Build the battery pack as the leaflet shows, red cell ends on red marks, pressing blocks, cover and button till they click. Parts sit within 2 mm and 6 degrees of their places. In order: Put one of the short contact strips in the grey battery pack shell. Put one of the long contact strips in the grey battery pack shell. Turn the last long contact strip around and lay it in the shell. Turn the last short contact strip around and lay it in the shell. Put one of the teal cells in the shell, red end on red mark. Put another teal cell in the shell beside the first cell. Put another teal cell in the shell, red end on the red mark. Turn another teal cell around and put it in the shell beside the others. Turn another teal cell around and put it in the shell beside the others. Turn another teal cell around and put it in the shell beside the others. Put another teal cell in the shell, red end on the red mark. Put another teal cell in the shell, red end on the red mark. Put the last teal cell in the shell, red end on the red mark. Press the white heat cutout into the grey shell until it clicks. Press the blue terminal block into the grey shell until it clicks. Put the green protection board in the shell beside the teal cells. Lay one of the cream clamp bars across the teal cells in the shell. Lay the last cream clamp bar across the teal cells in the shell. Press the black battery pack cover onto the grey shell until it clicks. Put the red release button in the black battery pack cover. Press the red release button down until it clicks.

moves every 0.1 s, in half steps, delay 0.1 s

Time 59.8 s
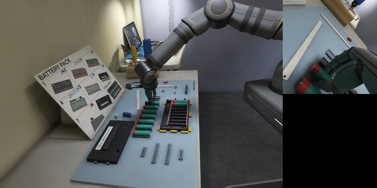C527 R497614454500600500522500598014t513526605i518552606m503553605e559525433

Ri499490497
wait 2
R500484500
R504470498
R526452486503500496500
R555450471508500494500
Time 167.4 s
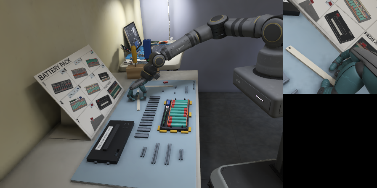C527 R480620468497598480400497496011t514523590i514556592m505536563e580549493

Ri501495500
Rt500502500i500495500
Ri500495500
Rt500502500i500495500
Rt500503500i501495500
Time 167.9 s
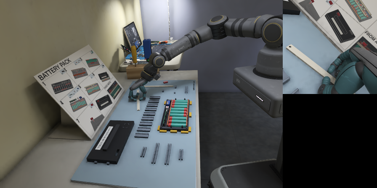C527 R480620468497598480400497497003t515527590i515548592m505536563e580549493

Rt500499500i500499500
R500502500t500501499i500497498m500500499
Rt500503498i500497497m500500497
Rt500505498i501495497
Ri501496498m500500497
Ri501495498m500500497
Rt500505498i501494498
hold
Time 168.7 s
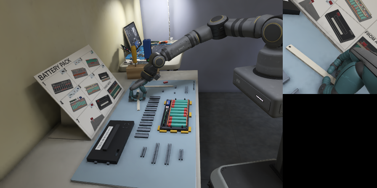C527 R480620468497598480400496497002t515527590i516547592m505537558e580549493

R500498500t500507498i501493497m500500497
R500486500
R501470497
R510444485500504500500t501507497m500500498
R526430468500506500500
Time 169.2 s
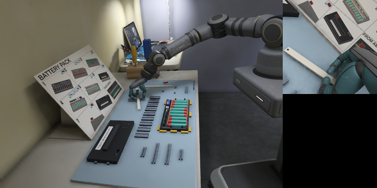C527 R480615468497598480400496497002t514527591i515547592m505537555e581546493

R547442448499508498500e528426510
R563466431499510498500m500501499e529432507
R571488417496512497500e524444503
R576496412496514497500e522458502
R576500412496514497500e519482506
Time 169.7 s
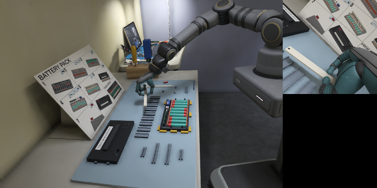C527 R493608453496598479400497505003t515527591i515547592m505538553e587532495

R577498414496514497500e518496509
R574498413496514497500e511508508
R575500415496514497500e502514504
R572502414496514497500e495520503
R569506421496514497500
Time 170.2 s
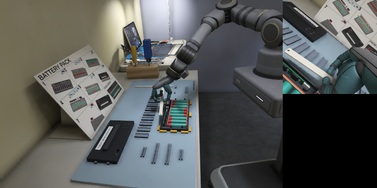C527 R510608434495597478401499516003t515527591i515547592m505538553e589533496

R551512442496512497500
R530518466497508499500t501506497i501495497m500500499
R511516487t501505497i501496497
R504508495499502498500
Ri501496498
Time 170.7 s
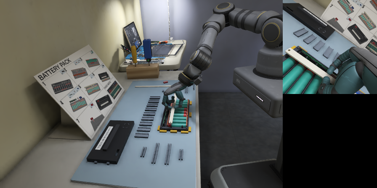C527 R517610426494597476402500522003t515527591i516547592m505538553e586537495

Rm500500501
R498500501
hold
hold
hold
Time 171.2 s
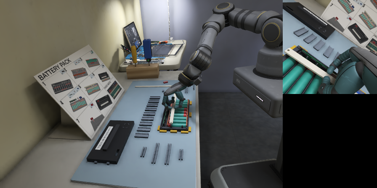C527 R517610427495597476402500522003t515527590i516547592m505538553e586536495

R498502501
hold
hold
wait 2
R500504500497500504500
R500510500492502506500
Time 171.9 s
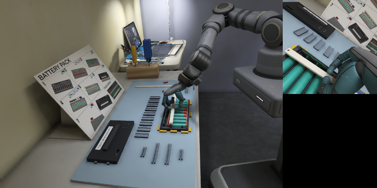C527 R516611427495597476402500522003t515527590i516547592m505538553e586537495

R500514500490502507500
R500512500
R500512500
R498508501
R498506501
